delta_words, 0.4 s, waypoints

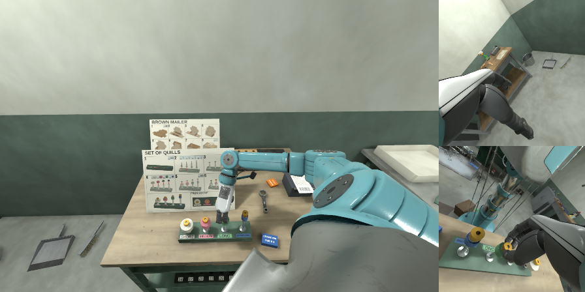R 21 585 345, 1 100 1, -37 1 -93, 13, tips 14 33 124, 24 62 125, 6 60 124. L -540 310 -206, -1 100 1, 97 1 -25, 96, tips 15 12 123, 21 -106 124, 4 -106 125. Base. Head -46 36. Camera 1541, 0 59 81, 100 0 0

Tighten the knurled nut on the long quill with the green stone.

R right 1 away 1 cw 49 close 13t503516495i498491497m500493497 L away 1 B500500500 E501500
